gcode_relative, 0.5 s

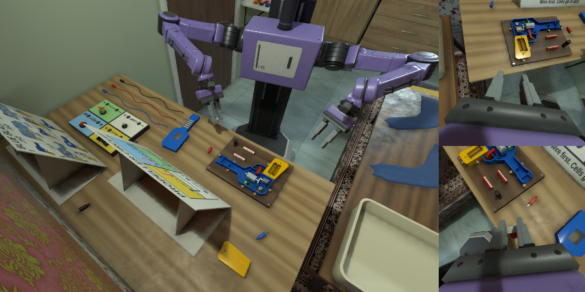R 495 -155 90, 38 43 -82, 75 -67 0, 23. L 508 235 123, 51 -39 -77, -60 -80 1, 36. Base. Camera 1100 77 707, -59 -21 -78, -35 94 1

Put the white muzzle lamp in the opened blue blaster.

T1 G91 G1 X5.2 Y2.9 Z1.2 A0.0 B0.0 C1.0 S19.3
